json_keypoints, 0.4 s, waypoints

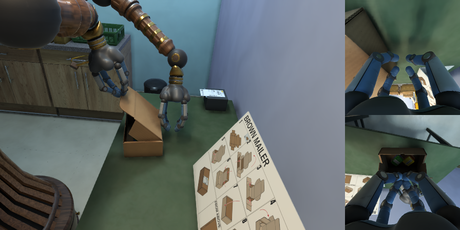R 601 -14 1031, 33 -1 -94, 68 70 23, 7, tips 0 -14 178, 11 0 178, -1 12 178, -13 0 177. L 812 -27 868, -7 -42 -90, 84 47 -28, 34, tips 0 26 179, 27 1 179, 0 -27 179, -27 0 179. Base. Camera 667 -807 1453, 15 82 -55, 99 -13 6
{"right": {"points": [561.9, -12.5, 1144.5, 592.5, -23.0, 1028.2, 610.5, -4.5, 1034.3], "thumb": [0.0, -13.7, 177.8], "index": [11.0, -0.3, 177.7], "middle": [-0.9, 12.4, 177.6], "ring": [-13.0, 0.0, 177.3]}, "left": {"points": [819.9, 23.6, 976.5, 834.1, -14.6, 860.5, 789.0, -39.7, 875.7], "thumb": [0.0, 26.4, 178.7], "index": [27.0, 0.5, 178.7], "middle": [-0.2, -27.1, 178.7], "ring": [-26.7, 0.2, 178.7]}, "base": [0.0, 0.0, 0.000]}

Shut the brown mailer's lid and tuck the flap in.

{"right": {"points": [551.1, -11.5, 1136.5, 587.4, -23.3, 1021.8, 607.1, -3.1, 1029.7], "thumb": [0.0, -15.0, 178.4], "index": [12.0, -0.3, 178.6], "middle": [0.2, 14.3, 178.5], "ring": [-15.0, -0.1, 178.3]}, "left": {"points": [816.2, 22.7, 976.4, 830.3, -15.6, 860.4, 785.5, -40.6, 875.5], "thumb": [0.0, 25.9, 178.9], "index": [27.1, 0.6, 178.7], "middle": [-0.2, -27.2, 178.7], "ring": [-27.2, 0.3, 179.1]}}
